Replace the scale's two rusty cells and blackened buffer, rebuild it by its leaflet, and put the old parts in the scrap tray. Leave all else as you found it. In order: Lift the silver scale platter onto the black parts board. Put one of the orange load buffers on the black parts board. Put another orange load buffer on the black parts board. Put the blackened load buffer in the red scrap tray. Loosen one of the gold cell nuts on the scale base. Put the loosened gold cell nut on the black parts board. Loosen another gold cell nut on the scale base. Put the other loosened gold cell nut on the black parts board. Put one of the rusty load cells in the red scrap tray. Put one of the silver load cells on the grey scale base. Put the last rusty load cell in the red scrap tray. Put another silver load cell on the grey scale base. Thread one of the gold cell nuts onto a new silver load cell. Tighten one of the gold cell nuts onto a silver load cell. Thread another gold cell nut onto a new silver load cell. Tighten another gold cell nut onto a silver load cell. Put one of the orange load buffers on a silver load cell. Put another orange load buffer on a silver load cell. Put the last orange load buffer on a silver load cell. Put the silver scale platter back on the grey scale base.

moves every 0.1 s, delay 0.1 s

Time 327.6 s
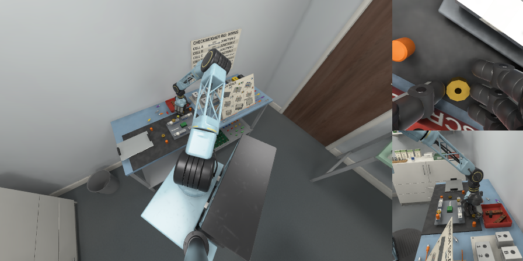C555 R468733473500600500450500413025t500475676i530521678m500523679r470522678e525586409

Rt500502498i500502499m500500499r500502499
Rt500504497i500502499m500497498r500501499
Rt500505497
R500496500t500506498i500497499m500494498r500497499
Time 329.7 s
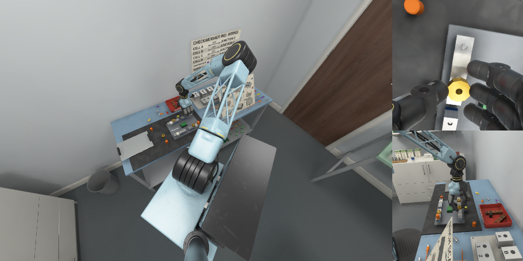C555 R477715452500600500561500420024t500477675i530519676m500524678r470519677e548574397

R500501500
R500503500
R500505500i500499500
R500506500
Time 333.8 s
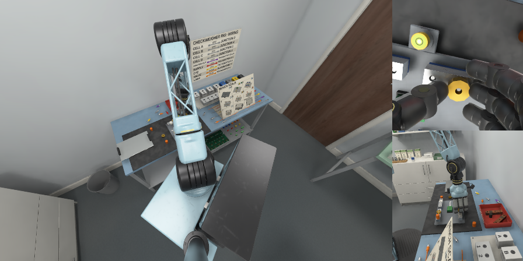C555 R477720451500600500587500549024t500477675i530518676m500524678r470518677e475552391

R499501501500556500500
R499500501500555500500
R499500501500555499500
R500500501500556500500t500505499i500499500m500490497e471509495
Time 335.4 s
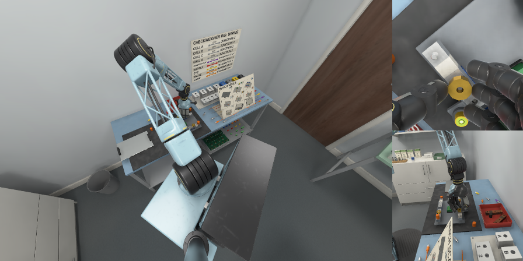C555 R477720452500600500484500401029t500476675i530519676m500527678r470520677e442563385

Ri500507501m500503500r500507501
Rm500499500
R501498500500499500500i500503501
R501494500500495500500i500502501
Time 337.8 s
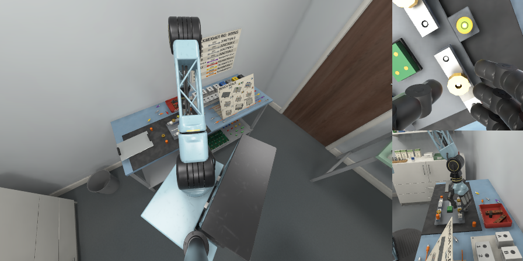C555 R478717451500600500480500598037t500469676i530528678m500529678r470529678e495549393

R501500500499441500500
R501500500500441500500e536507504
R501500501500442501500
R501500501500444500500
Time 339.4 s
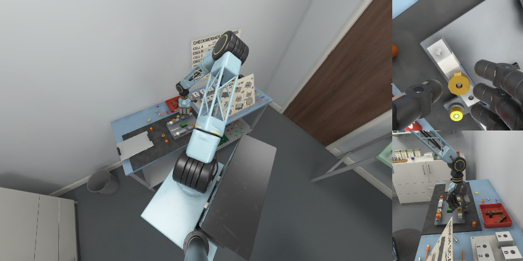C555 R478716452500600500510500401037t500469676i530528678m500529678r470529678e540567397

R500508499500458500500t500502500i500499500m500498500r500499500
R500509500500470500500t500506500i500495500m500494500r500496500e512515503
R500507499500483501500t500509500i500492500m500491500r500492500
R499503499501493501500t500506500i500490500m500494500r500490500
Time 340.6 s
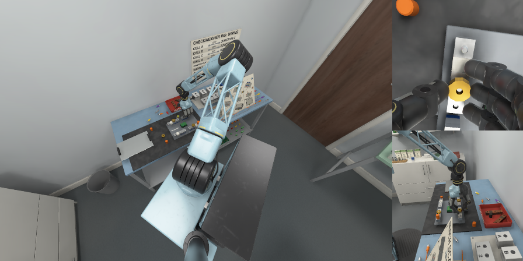C555 R477720452500600500553500415024t500478676i530515677m500525679r470517677e542571398

R500499500500545499500r500499500
R501499500500549499500
R501499500500549500500
R501499499500549500500e479487498
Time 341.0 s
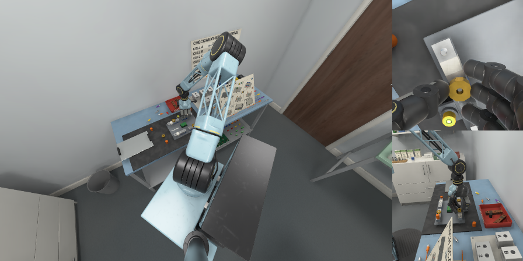C555 R478720452500600500493500400024t500478676i530515677m500525679r470517677e530564398

R501500499500550500500
R500500499500552500500
R500499499500553499500
R500500499500554499500
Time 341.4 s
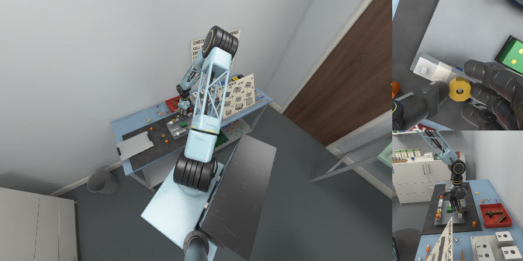C555 R478720452500600500429500430024t500478676i530515677m500525679r470516677e520558397

R500500499500555500500
R500499499500556500500e473491497
R500499499500556500500
R499500499500556499500
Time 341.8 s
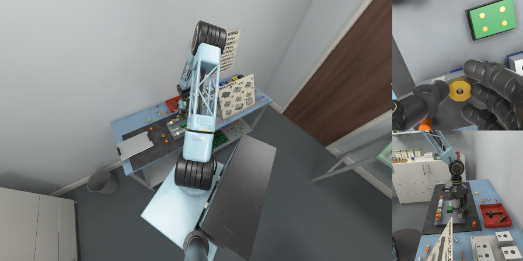C555 R478720452500600500400500500024t500478676i530515677m500525679r470516677e509554396

R499500499500556499500
R499499500500556500500
R499499500500556500500
R499500500500556500500
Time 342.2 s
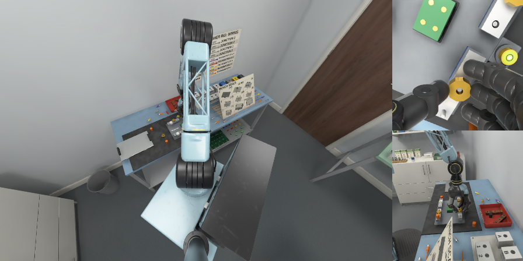C555 R478720451500600500430500572024t500478676i530515677m500525679r470516677e497552395

R499500500500556499500
R499500500500556499500
R499500500500556500500
R499500501501556500500e475500496
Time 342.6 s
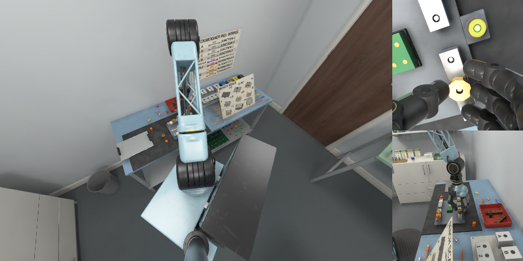C555 R478720451500600500502500600024t500478676i530515677m500525679r470516677e484551393

R500499501501555500500m500490497
R500500501500555499500
R500500501500556500500
R500500501500556500500
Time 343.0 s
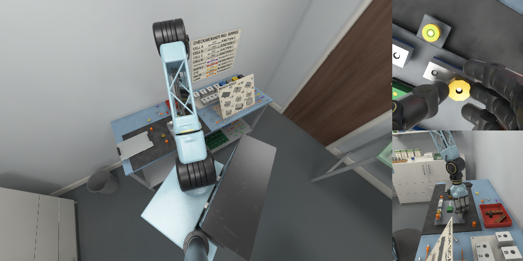C555 R477720451500600500572500569024t500478676i530515677m500524679r470516677e473552391

R500499501500556500500
R500499501500556499500
R500500501500556499500
R501500501500555500500
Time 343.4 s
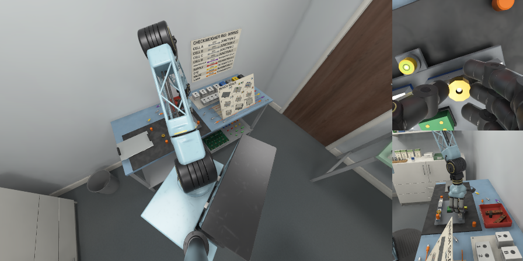C555 R477720452500600500600500496024t500478676i530515677m500524679r470516677e461555389

R501500501500554500500
R501499500500554499500
R501500500500554499500e473511494
R501500500501553499500
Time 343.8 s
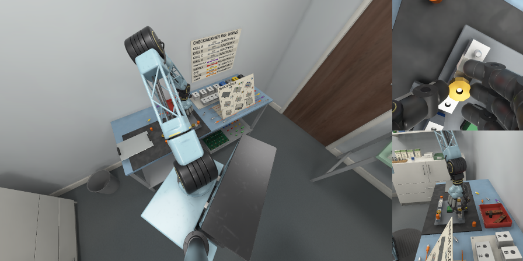C555 R477720452500600500569500427024t500478676i530515677m500525679r470516677e449560387

R501500500501552500500
R501500500500549500500t500505499m500493498
R501499500500541500500t500502500m500498500
R501499499500530500500t500499500m500501500
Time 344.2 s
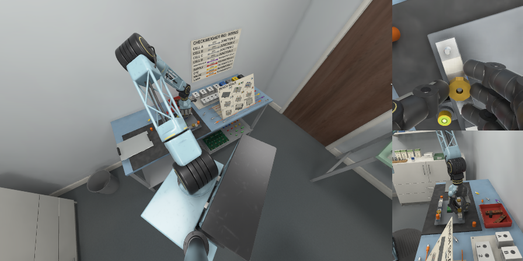C555 R478720452500600500504500400024t500478676i530515677m500525679r470516677e440565385

R500500499500516500500i500501500r500501500
R500500499500506500500t500499499i500502500m500500499r500502500
R500500500t500499500m500501500
Rt500497500i500504500m500503500r500504500
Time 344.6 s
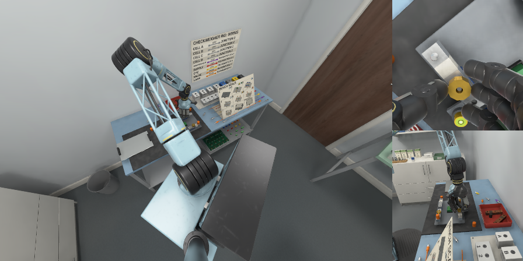C555 R478720452500600500483500401028t500476676i530516677m500527679r470518677e438566384

Rt500492500i500510501m500506500r500509501
Ri500510501m500504499r500509501
Rt500496500i500508501m500501499
Rm500498499
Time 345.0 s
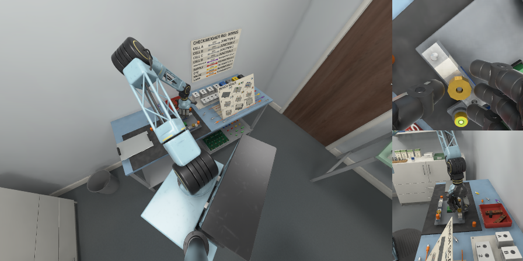C555 R478720452500600500484500401039t500470676i530525678m500531679r470526678e438566384

R500498500500498500500i500502500r500502500
R500494500500494500500m500498500
R500491500500484500500i500501500
R500492500500470500500
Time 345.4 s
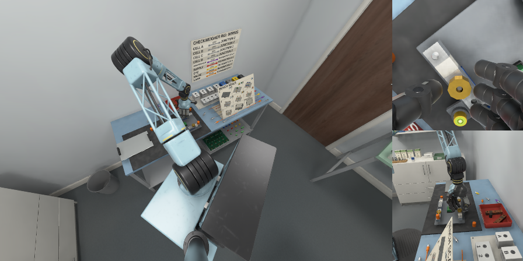C555 R478719452500600500489500401037t500469676i530528678m500529678r470528678e440564384

R500495500500459500500
R500498500500453500500
R499499499499451500500
R499500499499449500500
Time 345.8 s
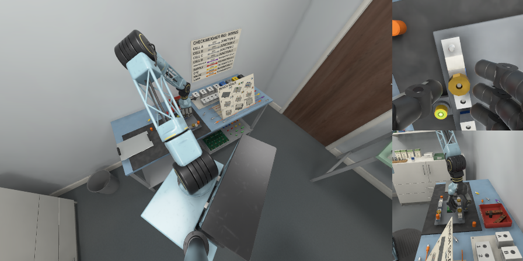C555 R477717452500600500546500411036t500469676i530528678m500529678r470528678e448558385

R499500499500448500500
R500500500500447500500
R500500499500446500500
R499499499500445500500
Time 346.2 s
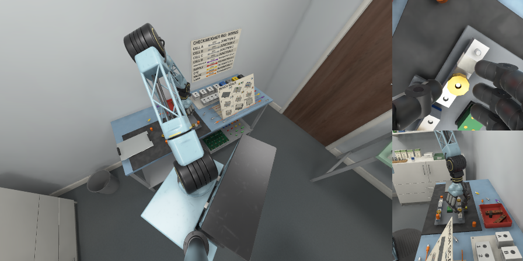C555 R477717452500600500597500475036t500469676i530528678m500529678r470528678e458554387

R500499498500444500500
R500499499500443500500
R501500500499442500500
R501500499499441500500
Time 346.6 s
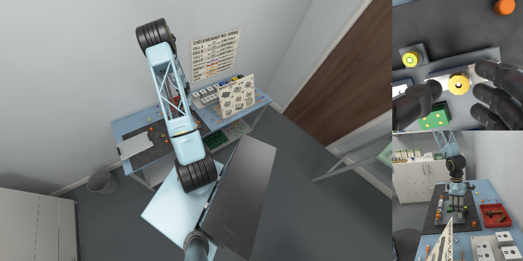C555 R477717451501600500590499544036t500469676i530528678m500529678r470528678e470551389

R501500499499440501500
R501499499500440501500
R501500500500440500500
R501500500500440500500e535499505
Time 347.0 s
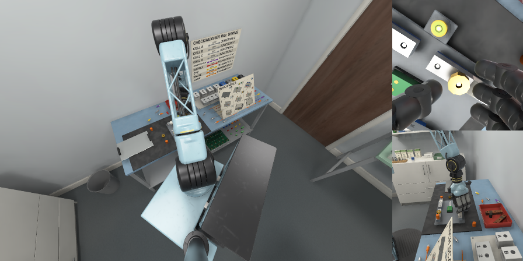C555 R478717451500600500526500596036t500469676i530528678m500529678r470528678e482549391

R501500500499441500500
R502499500499441500500
R501500500499440500500
R500500500500440501500
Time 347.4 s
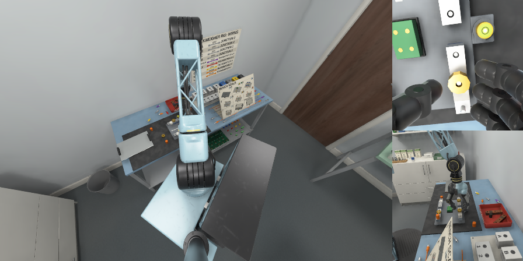C555 R478717451501600500445500584036t500469676i530528678m500529678r470528678e495550393

R501500501500441501500
R501500501500441500500
R500500501500442500500
R499500500500443500500
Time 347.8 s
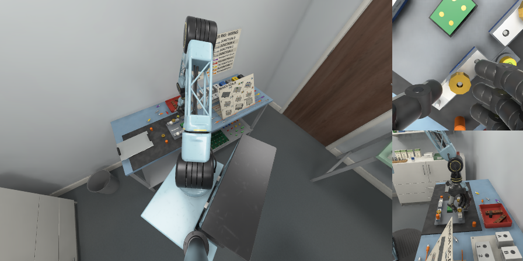C555 R478717452500600500401500514036t500469676i530528678m500529678r470528678e508552394

R500500501500445500500
R499500501500446500500
R500500501500447500500e533513503
R500500500499448500500
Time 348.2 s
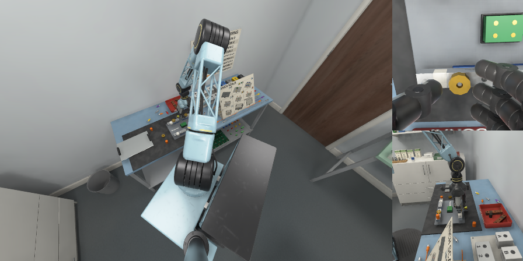C555 R478717452500600500420500440036t500469676i530528678m500529678r470528678e521556396

R500500500500449500500
R498500500500450500500
R499500500500450500500
R499500500500450501500
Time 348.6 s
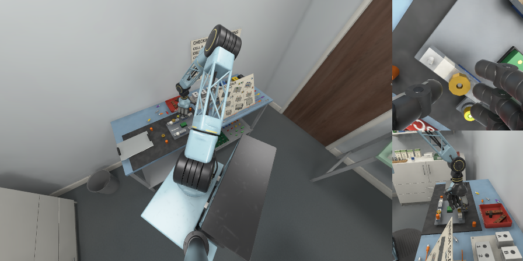C555 R478716452501600500480500402036t500469676i530528678m500529678r470528678e531561397

R499502500500451501500
R499505499500454500500e522519503
R499508500500461500500t500503500i500498500m500497500r500498500
R499509500500474500500t500506500i500494500m500494500r500495500
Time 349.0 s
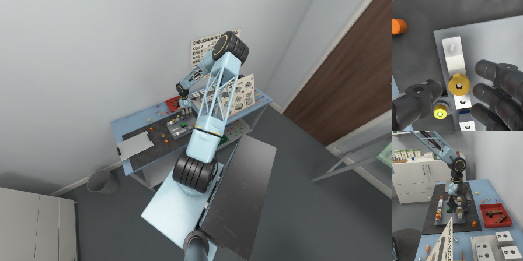C555 R478718452500600500545500411036t500469676i530528678m500529678r470528678e540568398

R500506500500486500500t500509500i500491500m500491500r500491500
Rt500504500i500494500m500499500r500494500
Rt500501499i500501500m500499499r500502500
Rt500502498i500502499m500497498r500503499
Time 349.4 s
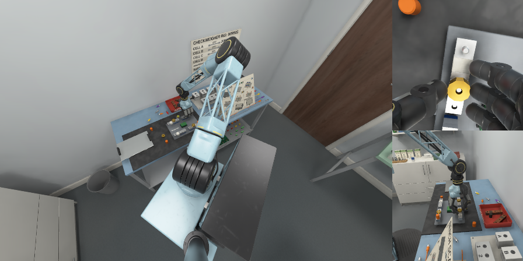C555 R478720452500600500561500421027t500475676i530521678m500526679r470522678e540570398

Rt500505497i500500499m500495498r500501499
Ri500499499
R500499499500506500500t500506499i500497500m500494499r500497500
R500499499500513500500
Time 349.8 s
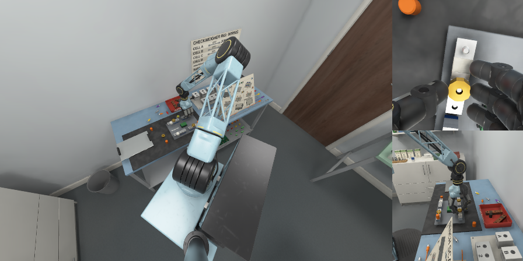C555 R478720452500600500560500420025t500477674i530522677m500525678r470523677e540570398

R500500499500526500500t500504499i500499500
R500500500500539500500t500504499
R500500500500547500500t500505499i500499500m500493498r500499500e481487500
R500500499500549500500
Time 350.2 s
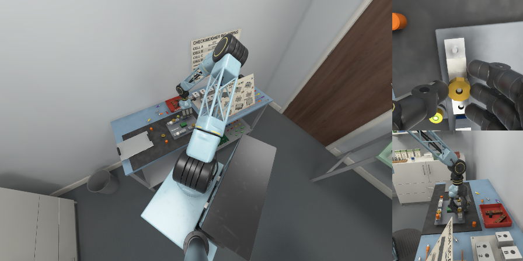C555 R478720452500600500522500403025t500477675i530520677m500525679r470521677e534566398

R500500499500549500500t500506499m500492498r500499500
R500500499500550500500t500506498i500498500m500492498r500498500
R500500499500551500500t500507498e476489499
R500500499500552500500m500492498
